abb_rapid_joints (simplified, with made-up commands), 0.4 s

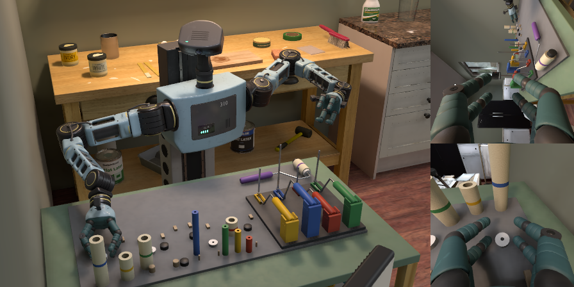R joints 105 111 -108 112 -137 35 -43, 487 -594 37, 82 -34 -46, -39 -92 0, 37, tips 19 -27 131, 19 27 131, -19 27 131, -19 -27 131. L joints 72 123 -79 124 10 59 81, 363 309 177, 49 -87 -1, -2 0 -100, 34, tips 18 26 131, 19 -25 130, -19 -25 131, -19 25 131. Torso joints 509. Base. Camera 1610 -910 950, -76 46 -46, 53 85 -1
T_ROB_R: MoveAbsJ [105.1,111.2,-108.2,112.4,-137.3,34.8,-42.7], v10, fine, tool0;
T_ROB_R: g_MoveTo 37.2;
T_ROB_R: Set_thumb [18.6,-26.8,131.0];
T_ROB_R: Set_index [18.6,26.6,131.0];
T_ROB_R: Set_middle [-18.6,26.6,131.0];
T_ROB_R: Set_ring [-18.6,-26.6,131.0];
T_ROB_L: MoveAbsJ [72.5,123.1,-78.9,124.2,10.3,59.0,81.3], v10, fine, tool0;
T_ROB_L: g_MoveTo 34.5;
T_ROB_L: Set_thumb [18.4,25.8,130.6];
T_ROB_L: Set_index [18.6,-24.9,130.4];
T_ROB_L: Set_middle [-18.6,-25.3,130.7];
T_ROB_L: Set_ring [-18.6,25.4,130.6];
Set_torso [509.2];
Set_base [0.0,0.0,0.0];

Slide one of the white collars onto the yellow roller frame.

T_ROB_R: MoveAbsJ [105.1,111.2,-108.1,112.3,-137.2,34.7,-42.7], v10, fine, tool0;
T_ROB_R: g_MoveTo 31.7;
T_ROB_R: Set_thumb [18.6,-23.8,131.0];
T_ROB_R: Set_index [18.6,23.6,131.1];
T_ROB_R: Set_middle [-18.6,17.4,132.3];
T_ROB_R: Set_ring [-18.6,-17.3,132.3];
T_ROB_L: g_MoveTo 35.2;
T_ROB_L: Set_thumb [18.4,25.9,130.6];
T_ROB_L: Set_index [18.6,-25.0,130.4];
T_ROB_L: Set_middle [-18.6,-25.4,130.7];
T_ROB_L: Set_ring [-18.6,25.5,130.5];
